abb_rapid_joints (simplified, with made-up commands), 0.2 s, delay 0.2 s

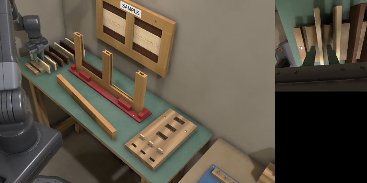R joints -37 54 76 0 50 -34, 548 289 47, 0 0 -100, 94 -33 0, 28. Torso joints 471. Base. Camera -413 -644 973, 70 25 -66, 40 -91 8
MoveAbsJ [-37.2,54.3,75.9,0.0,49.9,-33.7], v10, fine, tool0;
g_MoveTo 27.9;
Set_torso [470.9];
Set_base [0.0,0.0,0.0];

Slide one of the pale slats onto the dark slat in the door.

MoveAbsJ [-37.2,54.4,75.9,0.0,49.9,-33.7], v10, fine, tool0;
g_MoveTo 0.0;
Set_base [-0.2,-0.1,0.0];
